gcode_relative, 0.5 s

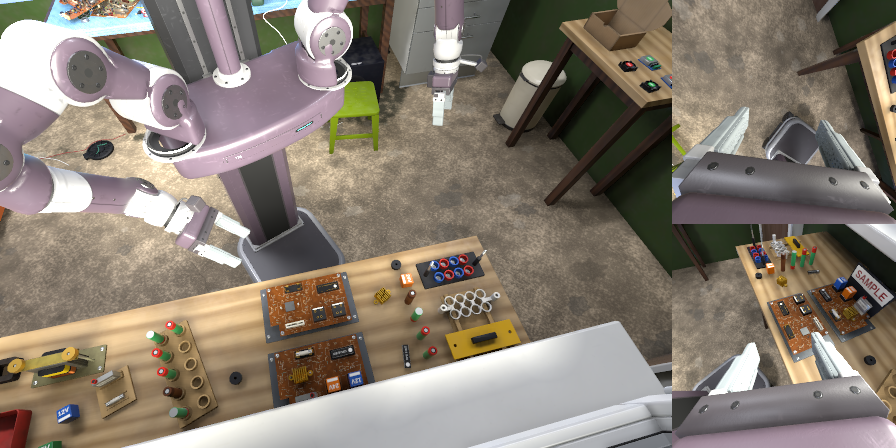R 265 -190 181, 56 53 -63, 78 -60 18, 73. L 203 504 173, 30 -4 -95, 47 -86 18, 94. Base. Camera 678 -199 852, -43 29 -86, 57 82 -1

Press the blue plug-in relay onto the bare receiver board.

T1 G91 G1 X7.7 Y-64.6 Z-9.4 A-16.1 B5.0 C-12.1 S44.4
